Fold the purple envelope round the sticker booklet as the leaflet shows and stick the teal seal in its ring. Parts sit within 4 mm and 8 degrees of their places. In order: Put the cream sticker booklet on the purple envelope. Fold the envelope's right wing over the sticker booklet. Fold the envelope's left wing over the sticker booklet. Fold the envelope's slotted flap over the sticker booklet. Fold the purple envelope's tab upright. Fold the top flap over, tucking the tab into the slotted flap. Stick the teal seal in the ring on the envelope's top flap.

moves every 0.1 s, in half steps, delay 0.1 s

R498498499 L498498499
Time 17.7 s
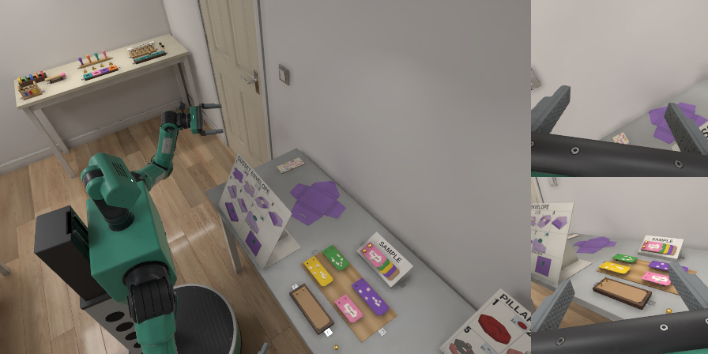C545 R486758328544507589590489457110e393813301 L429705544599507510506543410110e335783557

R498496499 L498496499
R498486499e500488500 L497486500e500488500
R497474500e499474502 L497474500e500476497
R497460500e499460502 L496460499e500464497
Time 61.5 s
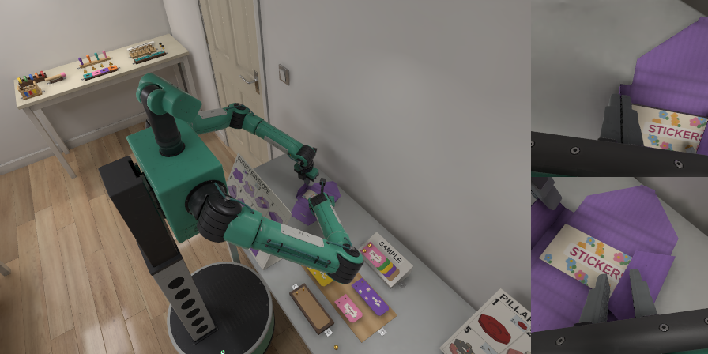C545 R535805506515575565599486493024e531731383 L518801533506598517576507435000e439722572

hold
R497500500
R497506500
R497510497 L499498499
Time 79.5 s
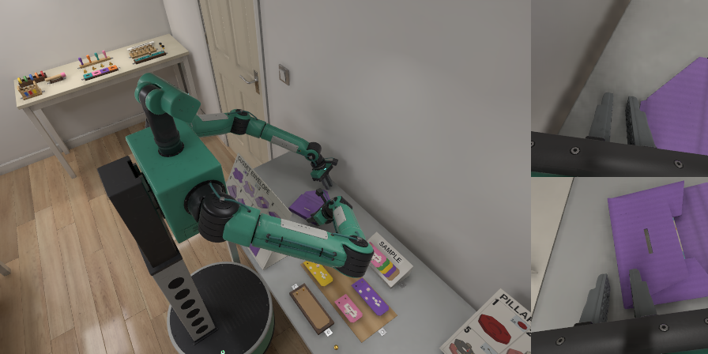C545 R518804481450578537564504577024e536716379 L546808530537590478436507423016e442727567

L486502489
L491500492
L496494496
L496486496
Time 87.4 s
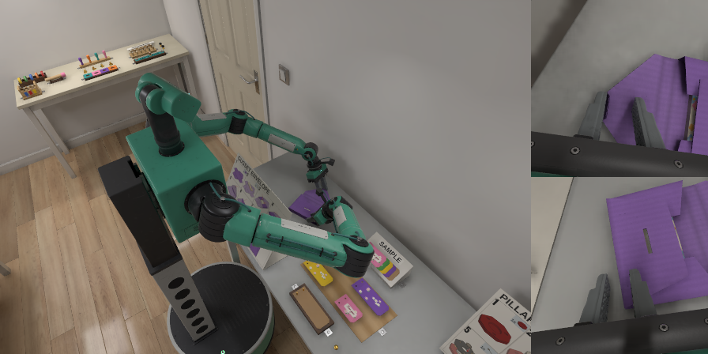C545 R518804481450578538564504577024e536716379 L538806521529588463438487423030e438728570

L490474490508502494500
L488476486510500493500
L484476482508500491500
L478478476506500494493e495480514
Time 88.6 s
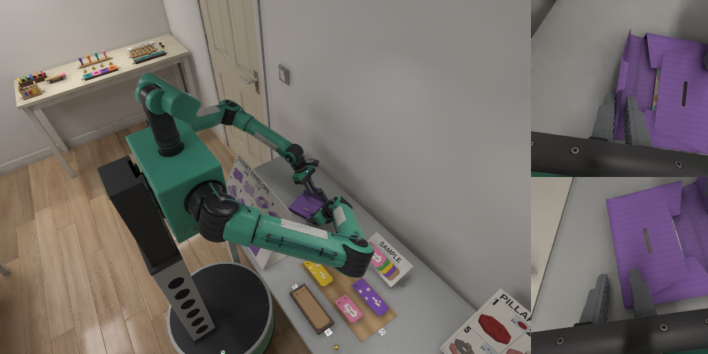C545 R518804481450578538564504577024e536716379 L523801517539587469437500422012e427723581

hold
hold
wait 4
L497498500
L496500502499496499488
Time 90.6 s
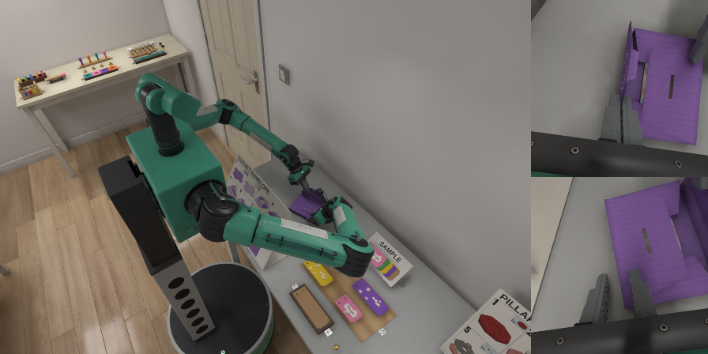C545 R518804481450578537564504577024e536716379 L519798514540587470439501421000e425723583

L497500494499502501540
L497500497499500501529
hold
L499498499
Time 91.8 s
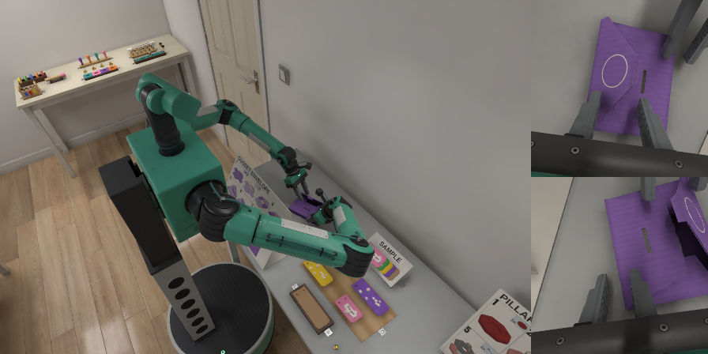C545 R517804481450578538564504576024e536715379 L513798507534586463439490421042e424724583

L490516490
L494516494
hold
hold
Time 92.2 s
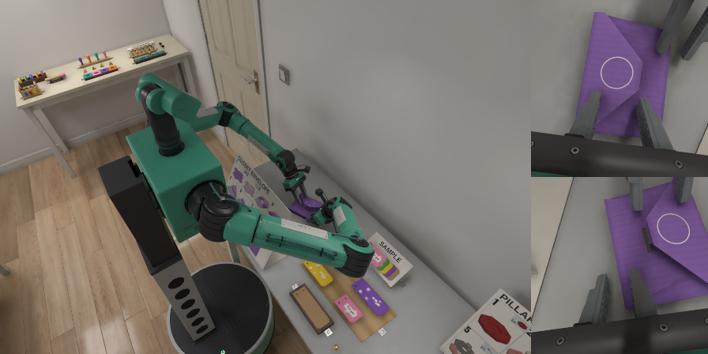C545 R517804481450578538564504576024e536715378 L511801505534586462439489421042e424726582

L497500500
hold
hold
R494506494 L499502499
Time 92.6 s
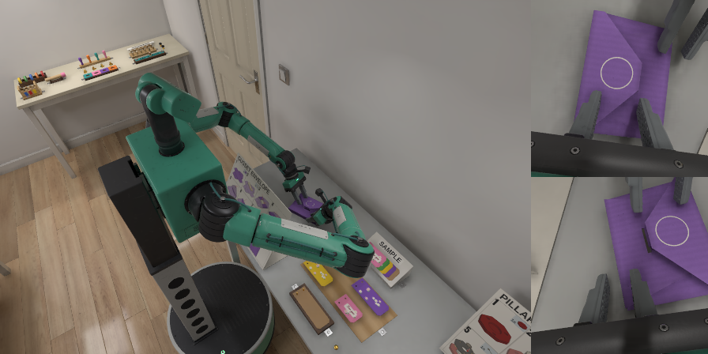C545 R517804481450578538564504576024e536715378 L511801505534586462439490421042e424726582

L499504499
hold
hold
hold
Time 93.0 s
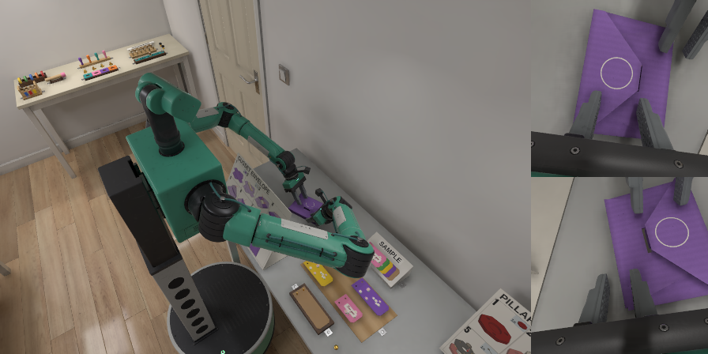C545 R517804480450578538564504576024e536715378 L511802505534586462439490421042e424727582

L499504501
hold
L497504500
hold
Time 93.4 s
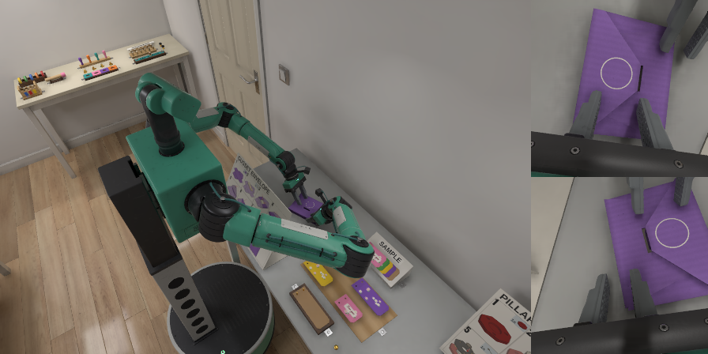C545 R517804480450578538564504576024e536715378 L511802505534586462439490421042e424727582

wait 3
R497506497
L499506499
L499510499
L499512499
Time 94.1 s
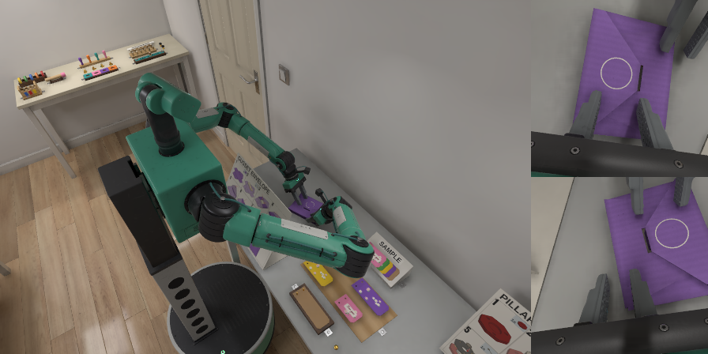C545 R517804480450578538564504576024e536715378 L511802505534586462439490421042e424727582

L497514500
L499514501
L497514500499500501500
hold
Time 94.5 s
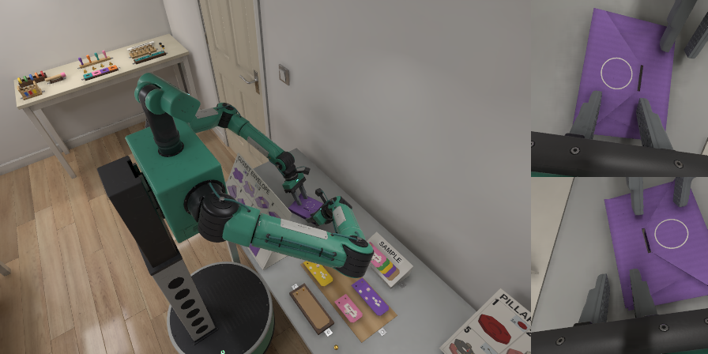C545 R517804480450578538564504576024e536715379 L511803505535586463439490421041e424727582

hold
hold
hold
R497498497
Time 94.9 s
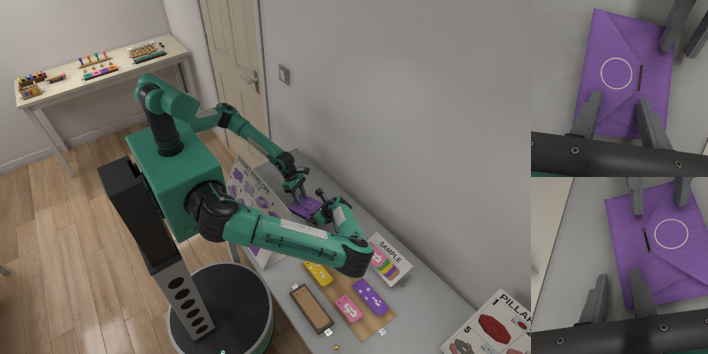C545 R517804480450578538564504576024e536716379 L511803505535586462439490421041e423727582

R501492499
R528492508501496499500
R558492517504494496500
R574496521504494496500
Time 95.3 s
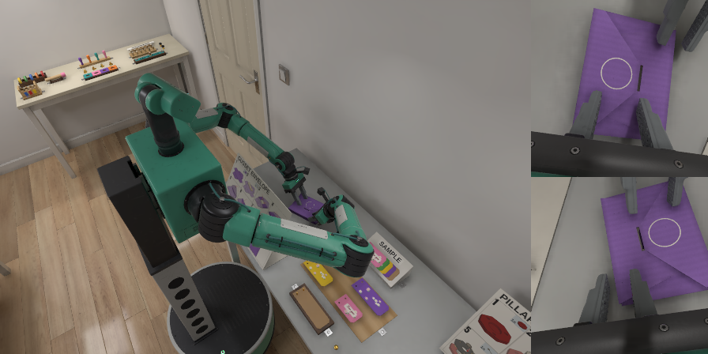C545 R521803481450578537563503578024e536715379 L511803505535586462439490421041e423727582

R573500519504496496500
R554508507
R531516494501498499500
R511522491
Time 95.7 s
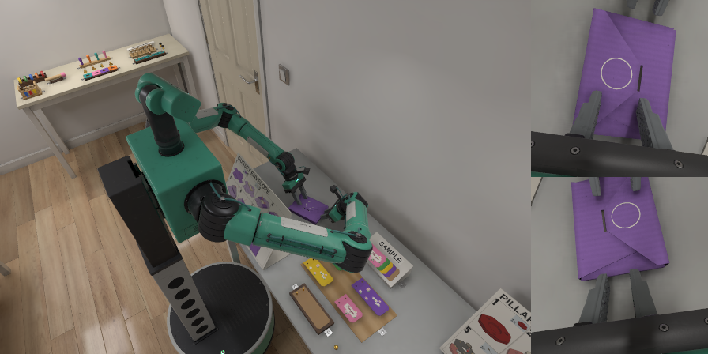C545 R534804484451579537561500579024e537717384 L511803505535586462439490421041e423727582

R501524499501500499500e499510510
R493514504
R493504507
R493500504
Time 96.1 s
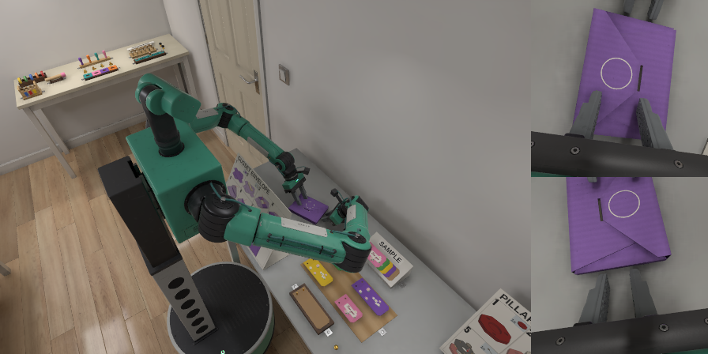C545 R535807484451578538561499579024e536719385 L511803505535586462439490421041e423727582

R493500504
hold
hold
hold
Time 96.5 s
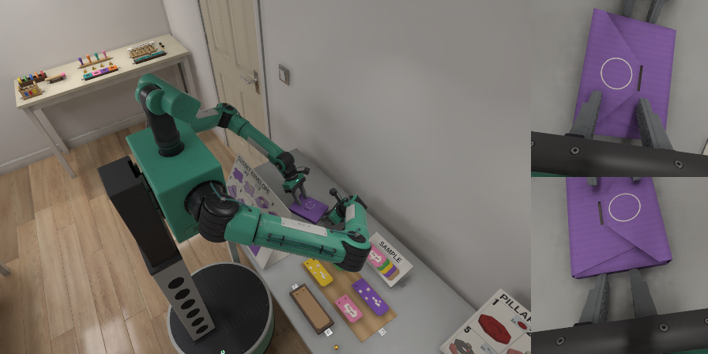C545 R534808484451579538561499579024e536719385 L511803505535586462439490421041e423727582

hold
hold
R500498500
hold
hold
L497514500
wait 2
R497500503
hold
R496500502
hold
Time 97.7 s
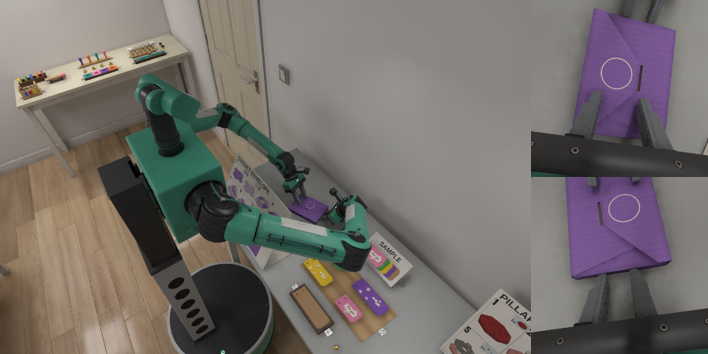C545 R534808485451579538561499579024e536719385 L511803505535586462439490421041e423727582

hold
R499498501
hold
R497498503
hold
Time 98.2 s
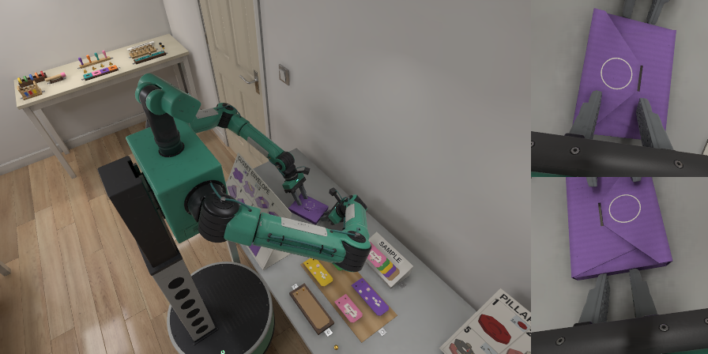C545 R534807485451579538561499579024e536719385 L511803505535586462439490421041e423727582

R496500502
hold
R504496496
R515490490500502500511 L497512500
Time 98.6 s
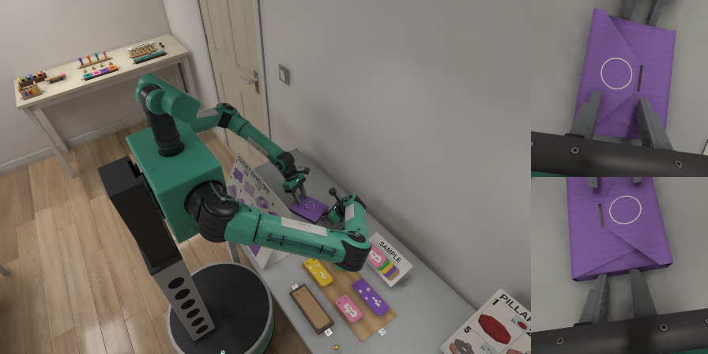C545 R533808485451579538561499579024e536719386 L511803505535586462439490421041e423727582

R531470482499510499500 L497504500
R543452478497520497514 L496488502500500503503
R548438476497524497500 L488454510
R543434478497524497504 L475426520499502501504e478456532
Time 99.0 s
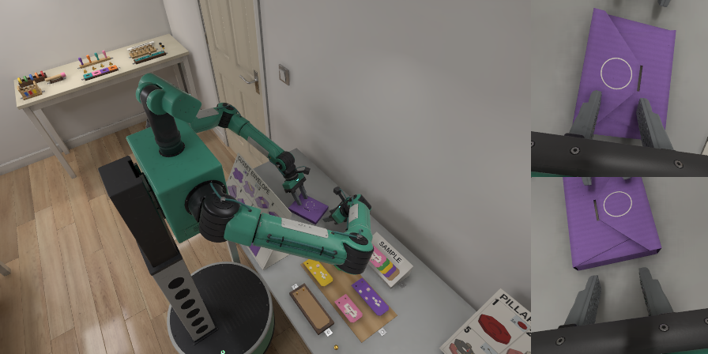C545 R539802482455579540566500575046e537716381 L511802505534586463439490421042e423727582

R539430479496524496500 L449438542500506500500e453454544
R538434481496524496500 L427470563501510499506e429464548
R522458488 L416494574503512497500
R506484497500506500500 L416500574504512498500
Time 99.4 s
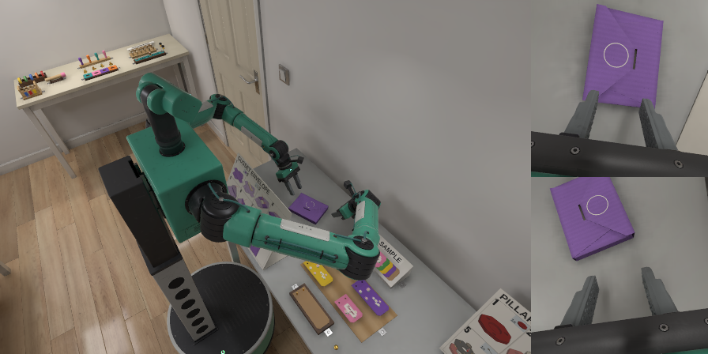C545 R548789477464582546578499562050e537706372 L502791513533586462436491424048e414719590

L414504576504514498500
R497500500500500500500 L416506574504514498504
L416506574504512498500e406472526
L416504574503512500500e409470521
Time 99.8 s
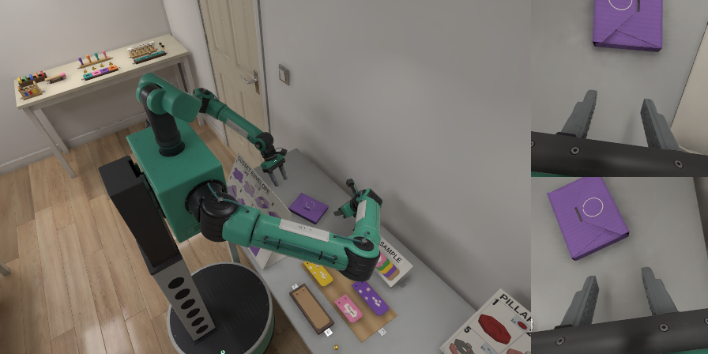C545 R550787477466582546580500560050e537705371 L484792529531587461429494430052e394714598

L414502573501512499500e407474514
L413500566504512498504e407476508
L405494553504512498500e402472504
L398486538504514498500e402468498
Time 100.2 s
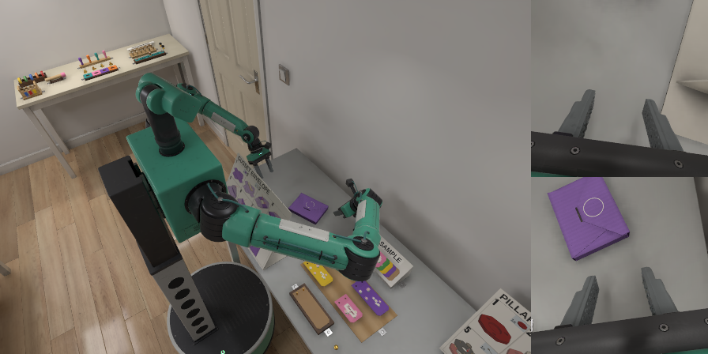C545 R549787477465582546580500560050e537705371 L467792544529587460423496436056e373708601

L393480517504514498500
L392474497503512500500
L392470486503512500500
L402470481503512500500
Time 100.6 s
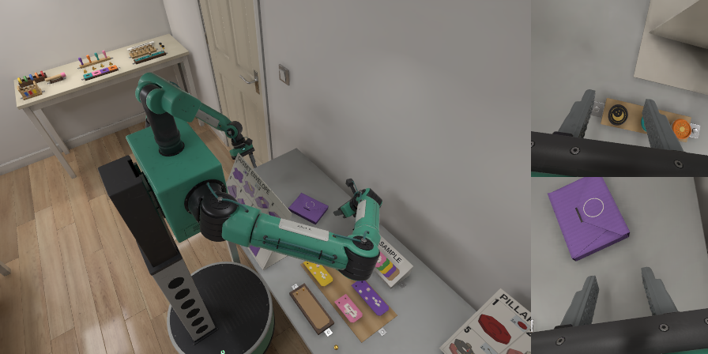C545 R549787477465582546580500560050e537705371 L445789548526588460418499443056e352701600

L437480485
L476492494
hold
hold
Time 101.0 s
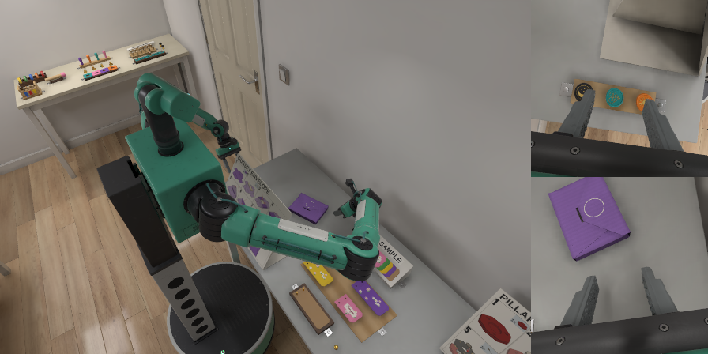C545 R549787477466582546580499560050e537705371 L432784546524588460415500447056e339697596

L504532493500500500491
L505564489501500499486
L505582486
L505576491500500500500e546530510
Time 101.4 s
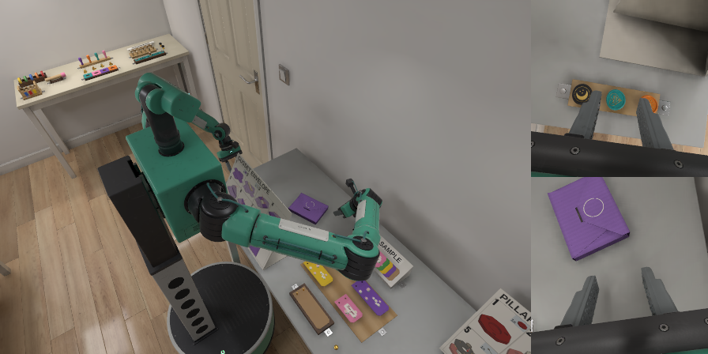C545 R549787477466582546580500560050e537705371 L433791545524588460415500448042e343700597

L501556493
L500530497
L497510497
hold
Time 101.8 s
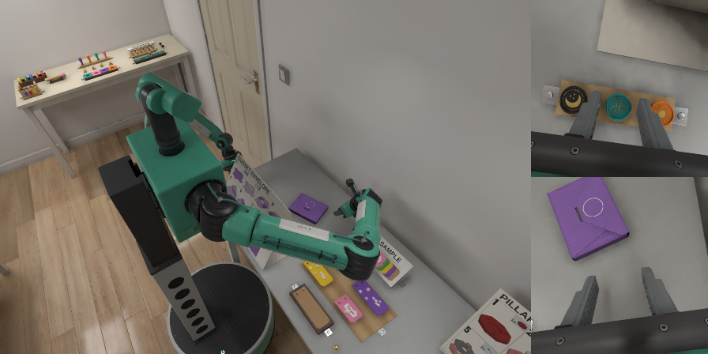C545 R549787477465582546580500560050e537705371 L433803544524588460415499448042e349705599

hold
hold
L500500500500500500497
hold
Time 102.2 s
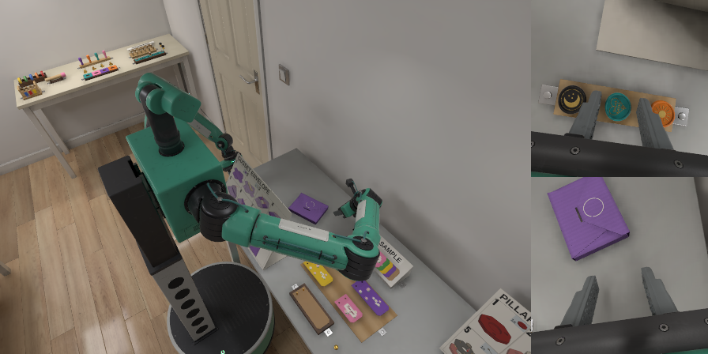C545 R549787477465582546580500560050e537705371 L433803544524588460415500448042e349705599

L499498499500500500497
hold
L499498499500500500497
hold
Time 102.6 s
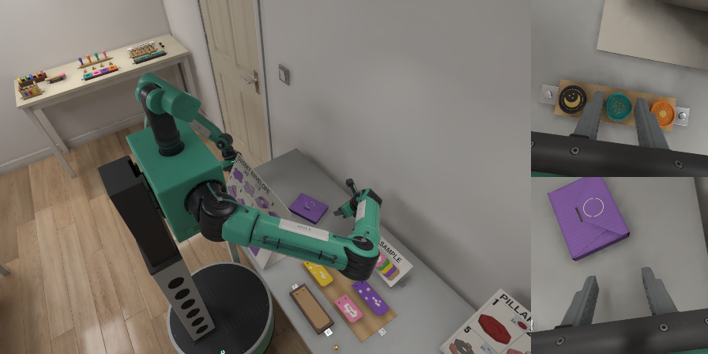C545 R549787477465582546580500560050e537705371 L433803544524588460415499448033e349705599

L499500499500500500497
hold
L499498499501500499497
hold
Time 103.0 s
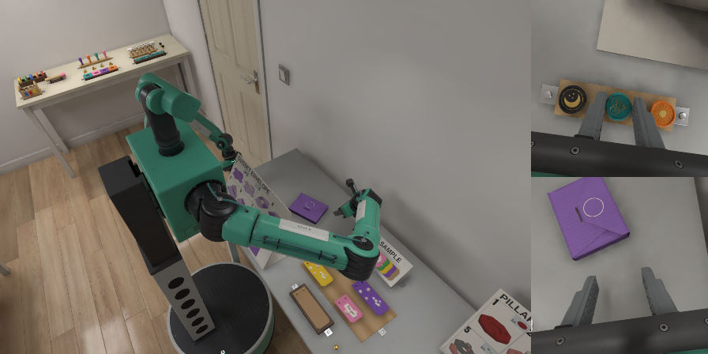C545 R549787477465582546580500560050e537705371 L433804544524588460415499448030e349705599

L499494499500500500500
L499484499
L511466503500498500500
L531442508500494500500
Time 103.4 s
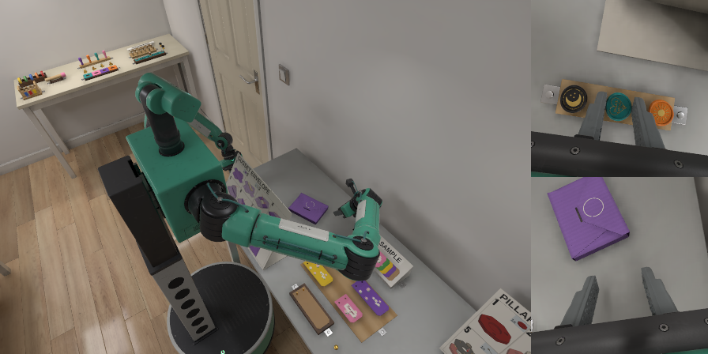C545 R549787477465582546580500560050e537705371 L433801544524588460415500448030e348704599

L561442514500490500500
L588466520500488500500
L606490516500486500500
L612500501500486500500e602524512
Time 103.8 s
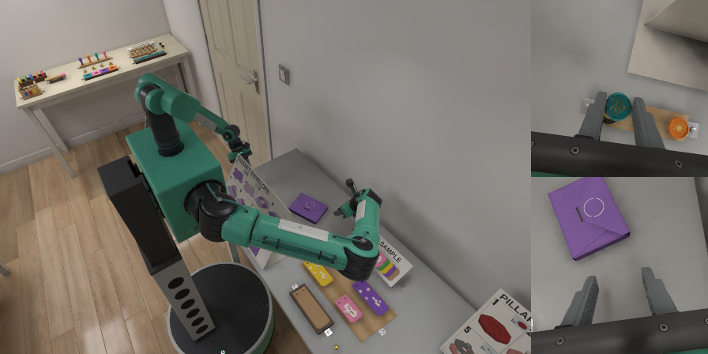C545 R549787477466582546580500560050e537705371 L448793548527588462419500442030e353703600

L607504478500488500500e609524507
L601502455501488499500
L592502436501488499500
L587502426499486499500
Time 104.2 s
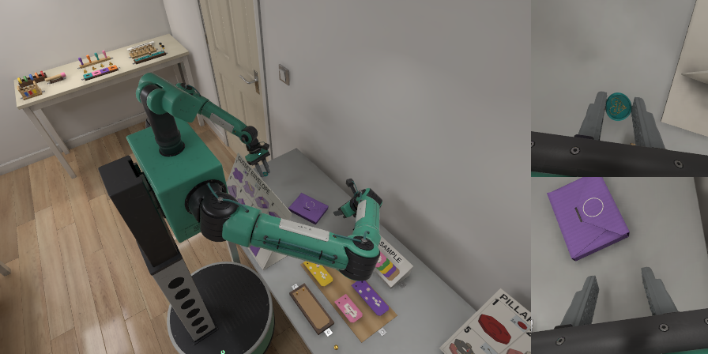C545 R549787477465582546580500560050e537705371 L470794542530589465425499434030e374709601

L583502424499486499500
L582502423500488500500e603532473
L584502423501488499500e607528466
L583502424501488499500
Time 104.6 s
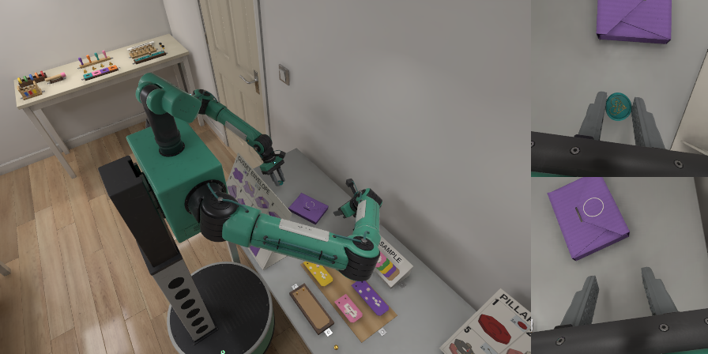C545 R549787477466582546580500560050e537705371 L488795527533588467431499428030e396716597

L583502424500488500500
L582502426500486500500
L562500440
L529498470500494497500
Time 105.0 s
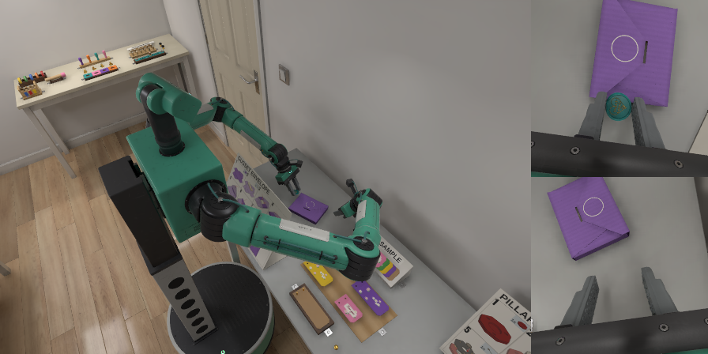C545 R549787477465582546580500560050e537705371 L506796511536589471438499422030e416723588

L506496494500498497500
hold
L496498502
hold
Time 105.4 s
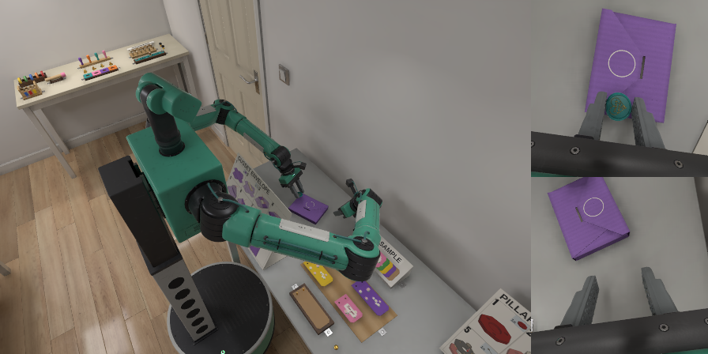C545 R549787477465582546580500560050e537705371 L508795509537588471439500421030e420724585

hold
L496500502
R497498500
hold
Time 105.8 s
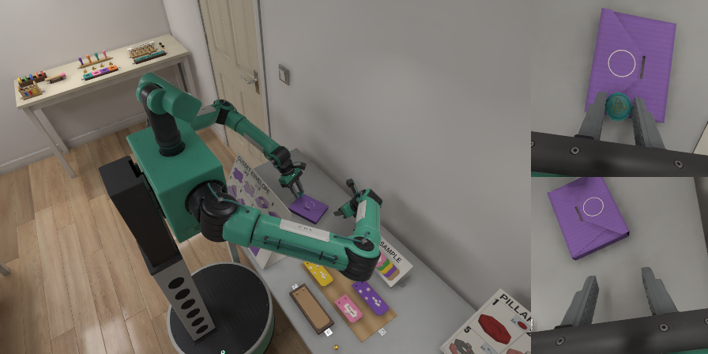C545 R550787477465582546580500560050e537705371 L508796509537588471439500421030e420724585

hold
L524506478e532502481
L547514459
L557524452
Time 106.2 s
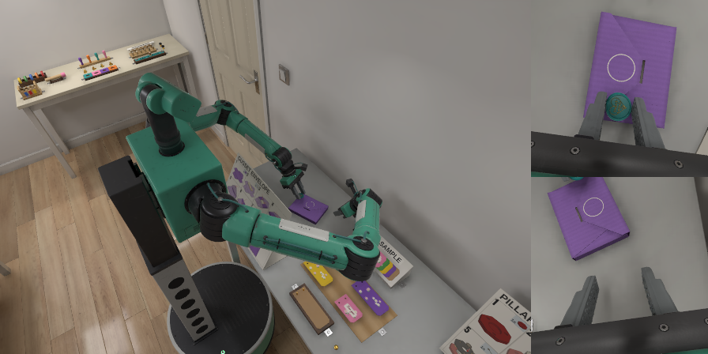C545 R549787477466582546580500560050e537705371 L511797507537588471439500421030e422725584

L547530459500498500500
L526522475
L507510493
L497502503
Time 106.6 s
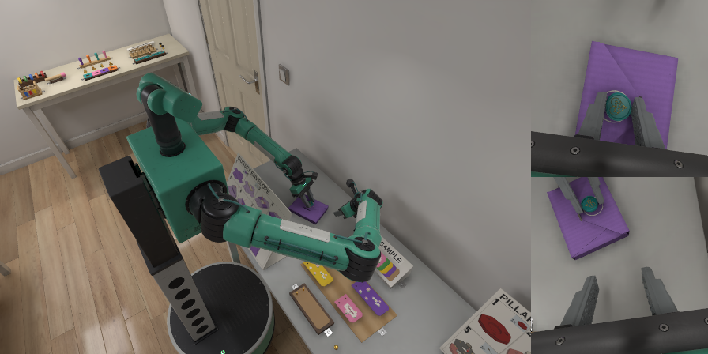C545 R550787476465582546580500560050e537705371 L520802500537588471439500421030e432729575

hold
hold
hold
L499498501
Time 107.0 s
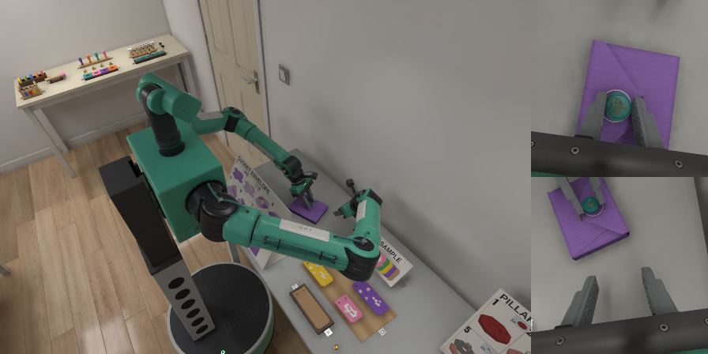C545 R550787477465582546580500560050e537705371 L519802500537588471439500421030e432729575

L499498501
L499500501
L499502501500500500506
L497502500
L497498500
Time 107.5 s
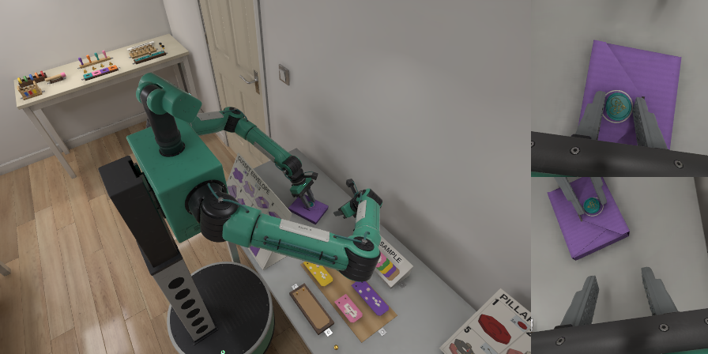C545 R549787477465582546580500560050e537705371 L520803500537588471439500421036e432729575

L497488500
L497480500
L497484500
hold
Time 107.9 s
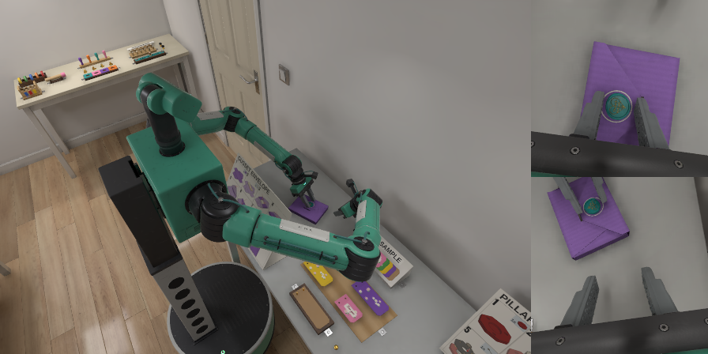C545 R550787477465582546580500560050e537705371 L520801500537588471439500421036e432729575

hold
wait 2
L497498500500500500464
hold
hold
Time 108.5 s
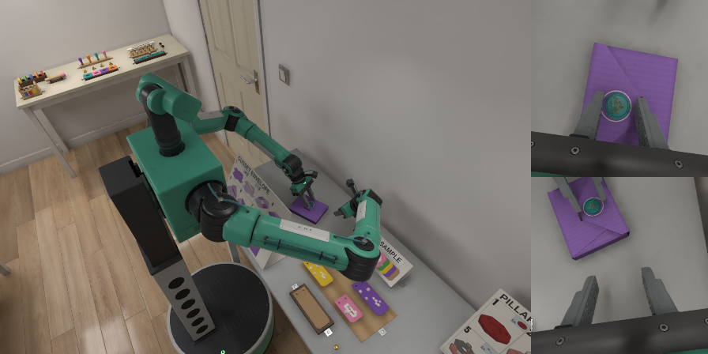C545 R550787477465582546580500560050e537705371 L520800500537588471439500421030e432728575

hold
hold
hold
L499502499
L500508497
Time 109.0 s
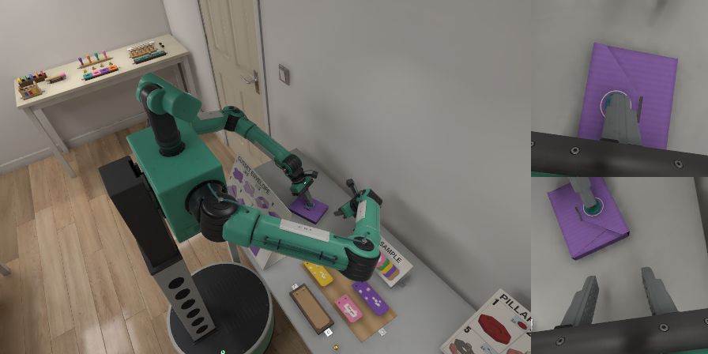C545 R550787477465582546580500560050e537705371 L520800500537588471439500421000e432728575

L500512497
L499512499
L499510499
L497512500
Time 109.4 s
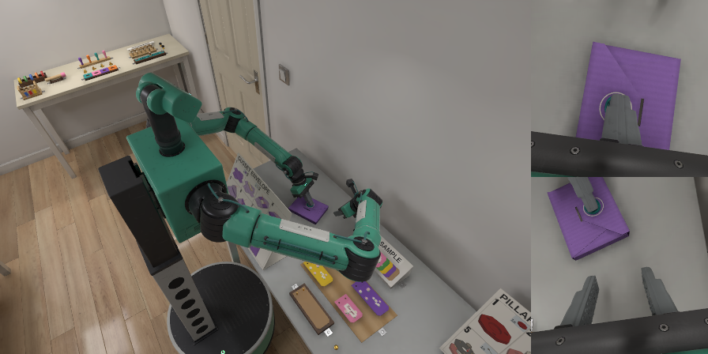C545 R549787477465582546580500560050e537705371 L520803500537588471439500421000e432729574

L497516500
hold
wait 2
L499502501
L499494501
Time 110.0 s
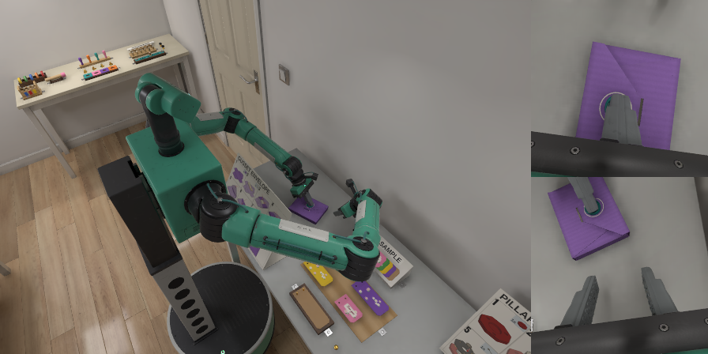C545 R549787477465582546580499560050e537705371 L520803500538588471439500421000e432730574

L499486501
L497482500500500500538
hold
hold
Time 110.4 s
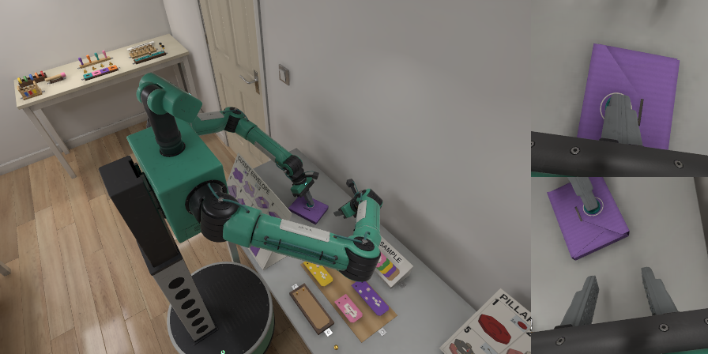C545 R550787477465582546580500560050e537705371 L520801500537588471439500421008e432729575

hold
hold
L497506500
L496512502
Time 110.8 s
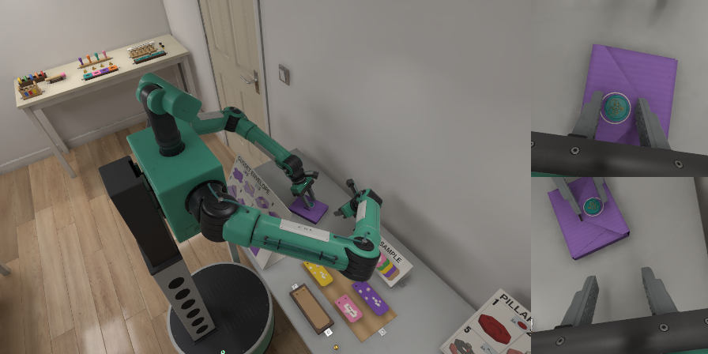C545 R550787477465582546580500560050e537705371 L520801500537588471439500421038e432729575

L494508500
L494502497
L491498495
L493498493
